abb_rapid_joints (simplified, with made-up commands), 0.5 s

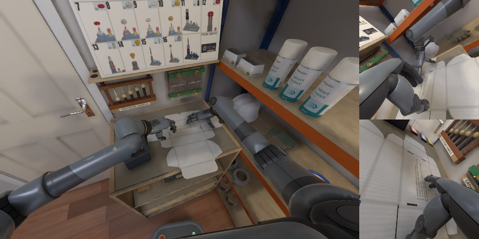R joints 37 29 -22 63 68 -68 -61, 654 -217 13, 5 -4 -100, 36 93 -2, 96, tips 18 -30 114, 33 140 100, 6 141 111, -21 140 101. L joints 28 50 -52 123 38 -41 18, 508 -1 149, 18 -25 -95, -55 78 -31, 40, tips 16 -18 124, 26 -75 124, 6 -75 124, -13 -40 67. Torso joints 779. Base. Head -7 47. Camera 128 -9 653, 68 -8 -73, -12 -99 0
T_ROB_R: MoveAbsJ [36.7,28.9,-22.0,63.5,67.8,-68.4,-60.6], v10, fine, tool0;
T_ROB_R: g_MoveTo 96.0;
T_ROB_R: Set_thumb [17.5,-29.6,113.8];
T_ROB_R: Set_index [32.9,139.8,99.8];
T_ROB_R: Set_middle [5.6,141.0,111.0];
T_ROB_R: Set_ring [-21.4,140.5,101.0];
T_ROB_L: MoveAbsJ [28.5,49.9,-51.8,123.4,38.3,-40.7,17.6], v10, fine, tool0;
T_ROB_L: g_MoveTo 39.9;
T_ROB_L: Set_thumb [16.3,-18.4,123.5];
T_ROB_L: Set_index [26.1,-74.6,124.3];
T_ROB_L: Set_middle [5.6,-74.9,124.1];
T_ROB_L: Set_ring [-13.1,-40.3,67.2];
Set_torso [778.5];
Set_base [0.0,0.0,0.0];
Set_head [-6.9,46.9];

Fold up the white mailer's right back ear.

T_ROB_R: MoveAbsJ [20.9,37.1,-15.7,81.0,70.0,-70.2,-59.1], v200, fine, tool0;
T_ROB_R: Set_thumb [19.7,-30.9,112.9];
T_ROB_R: Set_index [33.4,139.8,99.6];
T_ROB_R: Set_middle [5.6,139.2,113.5];
T_ROB_R: Set_ring [-21.1,141.0,100.7];
T_ROB_L: MoveAbsJ [28.7,49.6,-51.9,123.1,38.3,-40.9,17.7], v10, fine, tool0;
T_ROB_L: Set_thumb [16.1,-18.2,123.5];
T_ROB_L: Set_index [26.0,-74.8,124.4];
T_ROB_L: Set_middle [5.6,-75.1,124.2];
T_ROB_L: Set_ring [-13.1,-39.5,66.7];
Set_base [-0.1,0.0,-0.1];
